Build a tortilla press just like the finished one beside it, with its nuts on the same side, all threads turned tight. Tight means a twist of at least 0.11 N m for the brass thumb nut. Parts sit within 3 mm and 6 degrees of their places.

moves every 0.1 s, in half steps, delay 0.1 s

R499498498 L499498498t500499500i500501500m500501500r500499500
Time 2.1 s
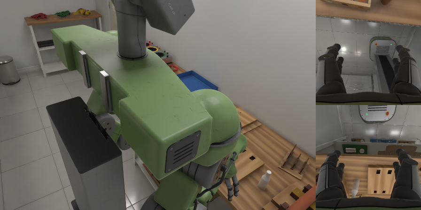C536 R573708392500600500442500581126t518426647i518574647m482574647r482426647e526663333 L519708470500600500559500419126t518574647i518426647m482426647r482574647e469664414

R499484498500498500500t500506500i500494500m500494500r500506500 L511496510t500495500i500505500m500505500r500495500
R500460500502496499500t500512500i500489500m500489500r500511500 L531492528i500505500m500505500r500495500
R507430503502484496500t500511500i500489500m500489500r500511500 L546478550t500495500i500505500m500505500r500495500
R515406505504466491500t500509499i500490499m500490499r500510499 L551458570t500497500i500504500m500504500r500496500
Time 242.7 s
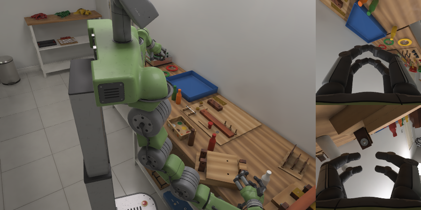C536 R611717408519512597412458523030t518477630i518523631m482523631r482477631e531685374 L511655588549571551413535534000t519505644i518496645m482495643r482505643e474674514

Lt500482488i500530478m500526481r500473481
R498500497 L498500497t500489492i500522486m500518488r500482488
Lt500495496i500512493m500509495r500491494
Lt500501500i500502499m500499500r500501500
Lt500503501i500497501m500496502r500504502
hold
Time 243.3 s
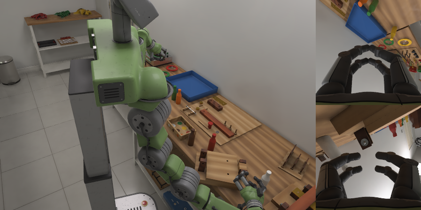C536 R611717407519512597412458523030t518477630i518523631m482523631r482477631e532685374 L511655587549571551413535534000t519510645i518495645m482492644r482508644e474675514

Lr500502501
Lt500482489i500525483m500525484r500475484
Rt501498503i500502502m500502502r500498502 Lt500467476i500543460m500543462r500457462
Rt501488511i500513511m500513511r500487511 Lt500463468i500546448m500546450r500454450
Rt500473516i500531517m500531517r500469516 Lt500465470i500545450m500544453r500456453
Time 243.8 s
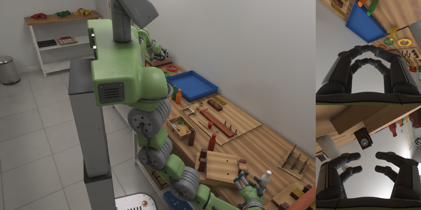C536 R611717407519512597412458523033t518475632i518524632m482524632r482476632e532685374 L511655587549571551413535534000t519506642i518497643m482496641r482504642e474675514

Rt500458513i500539514m500539514r500461513 Lt500467470i500544451m500543454r500457454
Rt500466506i500533506m500533506r500466506 Lt500468471i500544451m500542455r500458455
Rt500476500i500523500m500523500r500477500 Lt499469472i500543451m500541456
Ri500511498m500512498 Lt499470472i500542451r500459455
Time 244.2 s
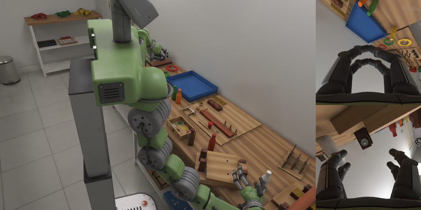C536 R611717407519512597412458523117t519433648i518566648m482566648r482434648e532685374 L511655587549571551413535534000t519505641i518497643m482496640r482504641e474675514

Ri500505499r500495499 Lt499471473
Lt500471473i500542453
Lt501473477i500540459m500539461r500461461
Lt501477482i500535468m500534469r500465469
R497496499t500503500i500498500m500497500r500502500 Lt500481487i500530476m500529477r500471477
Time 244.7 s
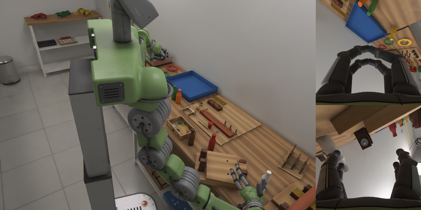C536 R611717407519512597412458523126t519425647i518574647m482574646r482426647e532685374 L511655587549571551413535534000t519506639i518497641m482496640r482504640e474675514

R498474501497500499500t500508500i500492500m500492500r500508500 Lt500486492i500524484m500523485r500477484
R500446504493500497500t500512500i500488500m500488500r500512500 Lt500491496i500516491m500516491r500484491
R507410516482498492500t500511500i500489500m500488500r500511500 Lt500497500i500508497m500507497r500492497
R517386532468498489500t500508500i500490500m500489500r500510500 L497500499t500502502i500499502m500499502r500501502
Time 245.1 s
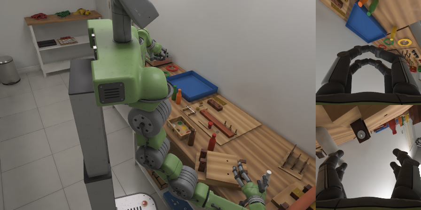C536 R612707409519518596411462525109t519437647i518562647m482562647r482438647e529685376 L511655587549571551413535534000t519508641i518497642m482495641r482505641e474675514

R524382548455494483500t500506500i500490500m500489500r500511500 Lt500505503i500495504m500494504r500505504
R528392558444490480500t500505500i500490500m500488500r500511500 Lm500495503
R532406562439486480500t500506500i500490500m500489500r500510500 Lt500497499i500505498m500505498r500495498
R536420565439484480500t500507500i500490500m500488500r500511500 Lt500477487i500531478m500531479r500469478
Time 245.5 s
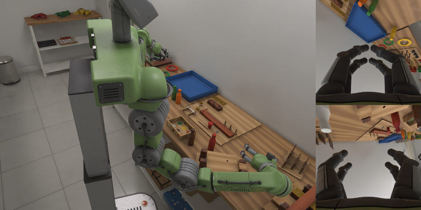C536 R618685420518552584406485530090t519445647i518551647m482549647r482450647e535677381 L511655587549571551413535534002t519512643i518494645m482491644r482509644e474675514

R536434565439480483500t500508500i500489500m500488500r500511500 Lt500463473i500546454m500546456r500454455
R534442566438476486500t500508500i500489500m500488500r500511500 Lt500465472i500543453m500544455r500456455
R534448566437474488500t500508500i500489500m500488500r500511500 Lt500472478i500538463m500538466r500462465
R534454566437472491500t500508500i500488500m500488500r500512500 Lt500478484i500533472m500531475r500468475
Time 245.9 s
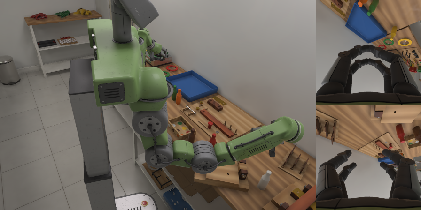C536 R627672435512585550401508511065t519456647i518537647m482533647r482464647e551660393 L511655587549571551413535534000t519505640i518497643m482496641r482504641e474675514

R535462567438470493500t500508500i500488500m500495500r500512500 Lt499484489i500526480m500525483r500475482
R534468568440470496500t500511500i500494500m500495500r500506500e552388595 Lt499490494i500519488m500517490r500482489e502500503
R532478565443470502500t500512499i500495499r500504499 Lt500496497i500511494m500509495r500490495
R529486560446470504500t500505499r500503499 Lt500502501i500502500m500501501r500499500
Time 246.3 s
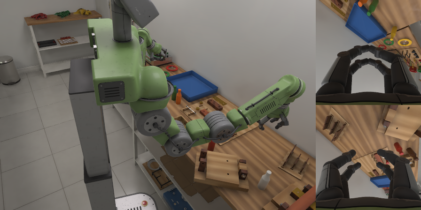C536 R635667449505599511401507485043t518469647i518528647m482527647r482473647e564637413 L511655587549571551413535534000t519508641i518497642m482494641r482505641e474675514

R523502547456476505500t500503499i500491498m500492498r500508498 Lt500505503i500495504m500495504r500505504
R517512532469482502500t500503500i500499500m500499500r500501500 Li500495503m500495503r500505503
R506518515482490501500t500502500i500498500m500497500r500501500 Li500497502r500503502
R501510502t500506499i500494499m500494499r500505499 Lt500482490i500525483m500525484r500475484
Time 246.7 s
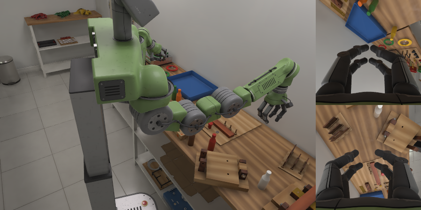C536 R638668455502600491404500473037t518472646i518524646m482524646r482476646e569625426 L511655588549571551413535534003t518512644i518493646m482490644r482510645e474675514

Rt500499500i500501500m500502500r500498500 Lt500466477i500544460m500544462r500456462
Rt500502501i500503501r500497501 Lt500463470i500545449m500546451r500454451
Ri500505501 Lt500470477i500540460m500540463r500460462
Rt500502500 Lt500476482i500535469m500534472r500466471
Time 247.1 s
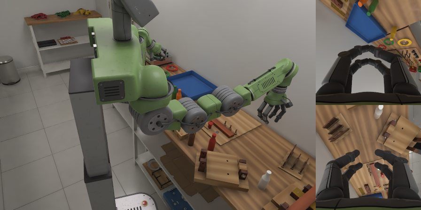C536 R638669455503600491404500473035t518474647i518525647m482525646r482475647e569625426 L511655587549571551413535534000t518505641i518497643m482496641r482504641e474675514

Rr500499500 Lt500483487i500529477m500527480r500473479
Lt500489492i500521485m500519487r500480487
Lt500494496i500514492m500512493r500488493
Lt500499500i500504499m500503499r500496499
Lt500505504i500495504m500494504r500506504
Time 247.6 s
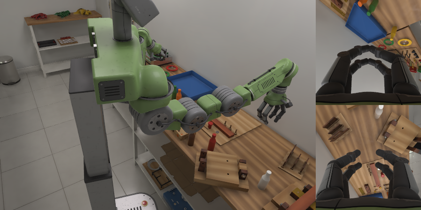C536 R638669455503600492404500473035t518475646i518526647m482525646r482474647e569626426 L511655587549571551413535534000t518508641i518497643m482494641r482506642e474675514

R496500493 Lt500505503r500505503
R496500493 Lt500503502m500496502
Lt500482491i500525484m500525485r500476485
Lt500466476i500544459m500544462r500456462
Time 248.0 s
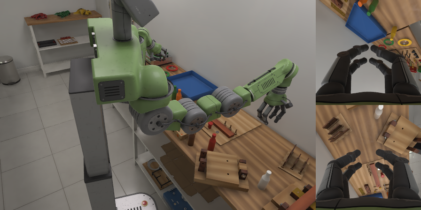C536 R638669454503600492404500473035t518475646i518526647m482525646r482474647e569626426 L511655587549571551413535534000t518509643i518497644m482494642r482506643e474675514

Lt500463469i500545447m500546451r500454451
Lt500470476i500540459m500540462r500460462
Lt500476482i500535469m500534472r500466472
Lt500483488i500529477m500527480r500473480 B499505502
Lt500489493i500521485m500519487r500480487 B498515506
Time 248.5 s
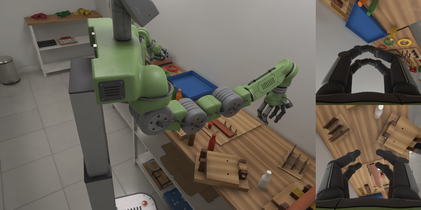C536 R638669454503600492404500473035t518475646i518526647m482525646r482474647e569626426 L511655587549571551413535534000t518505640i518497643m482495641r482504641e473675515

Lt500494497i500514492m500512494r500488494 B497527512
Lt500499500i500505498m500504499r500496499 B496537517
Lt500506503i500495503m500495503r500506503 B494546521
Lm500495503r500505503 B493551523
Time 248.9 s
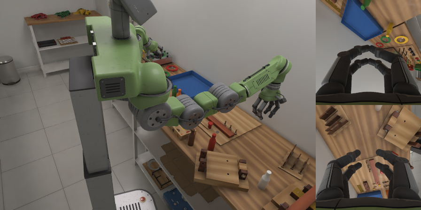C536 R633669471503600492405500469035t518475646i518526647m482525646r482474647e563626445 L500654599546571553411535531000t518508642i518496643m482494642r482506642e463675529

B493553524
Lt500487494i500518490m500517491r500483491 B494551523
R498498489 Lt500470481i500540467m500540469r500461469 B494546521
Lt500462469i500547448m500547450r500453450 B495538518
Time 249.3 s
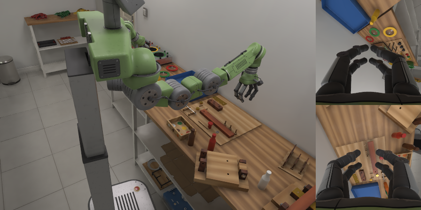C536 R619669506504600491407500463035t518475646i518526647m482525646r482474647e553626472 L478655624543571555410535524000t518508642i518497643m482494642r482505642e448675548

Lt500468475i500542457m500542459r500458459 B496529514
Lt500475481i500537466m500535469r500464469 B498518508
Lt500481487i500531475m500529478r500470478 B499508504
Lt500487491i500524483m500522485r500478485 B500508504
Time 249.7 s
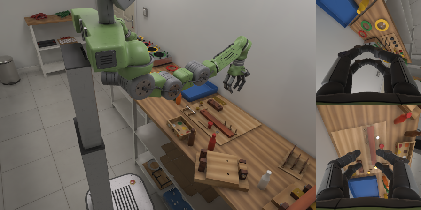C536 R612669521504600492409500459035t518475646i518526647m482525646r482474647e549626482 L467655635541571557409535521000t518505640i518497643m482496641r482505641e441675556

Lt500493495i500516490m500514491r500485491 B501518508
Lt500498499i500508497m500506497r500494497 B501530513
Lt500504502i500498502m500497502r500503502 B501540518
Lt500505503i500495504m500495504r500505504 B501548521
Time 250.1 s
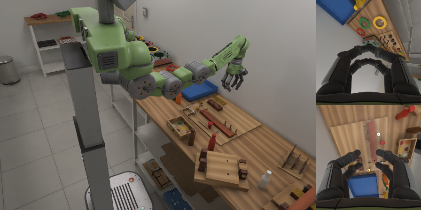C536 R609669531503600493410500457035t518475646i518526647m482525646r482474647e544626496 L461654640539571559408534519000t518508641i518497643m482494641r482506642e434675566

Lm500496503r500504503 B501553522
Lt500490496i500514492m500514493r500486493 B500553523
Lt500471483i500537469m500537472r500462471 B500550522
Lt500462469i500547446m500547450r500453449 B501543519
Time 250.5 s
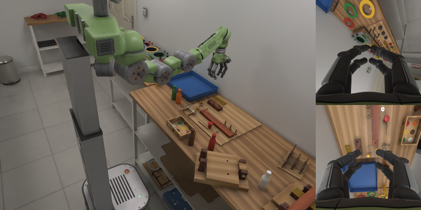C536 R593669566505600492413500451035t518475646i518526647m482525646r482474647e532626523 L438656665535571560407535512000t518508642i518497644m482494642r482506643e418675586

Lt500468474i500542455m500542458r500458458 B501536516
Lt500474480i500537465m500536468r500464468 B500526512
Lt500480486i500531474m500530477r500470477 B500515507
Lt500486491i500525482m500523485r500477484
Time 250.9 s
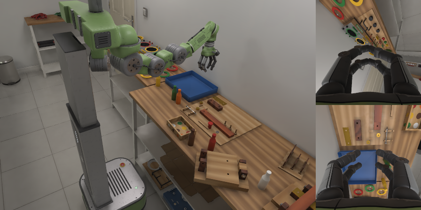C536 R584669584505600492415500447035t518475646i518526647m482525646r482474647e526626537 L424655677533571562407535508000t518505640i518497643m482496641r482504641e409675595

Lt500492495i500517489m500515491r500485491
Lt500498499i500509496m500507497r500493497
Lt500503502i500499502m500498502r500502502
Lt500505503i500495503m500495503r500505503
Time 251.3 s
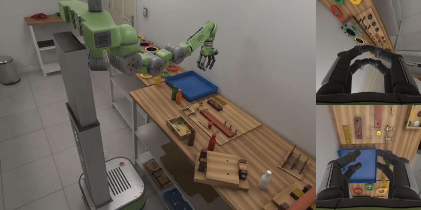C536 R584669583505600493415500447035t518475646i518526647m482525646r482474647e526626537 L425654675532571563407535509000t518508641i518496643m482494642r482506642e409675596

hold
Lt500496499i500507497m500506498r500493498
Lt500476487i500532477m500532479r500468479
Lt500463472i500547453m500546456r500453455
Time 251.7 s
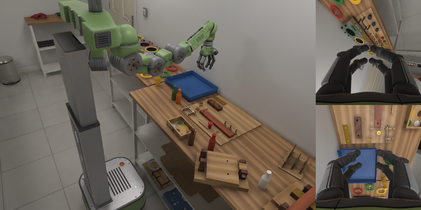C536 R583669585505600492415500447035t518475646i518526647m482525646r482474647e526626538 L424655677532571562407535508000t518508642i518497644m482495643r482505643e409675596

Lt500465471i500544451m500545454r500455453
Lt500471478i500540462m500539465r500461464
R496500498 L499500498t500478484i500534471m500532474r500467473
R495508499e501508502 L497510499t501484489i500528479m500526482r500474481e501510502
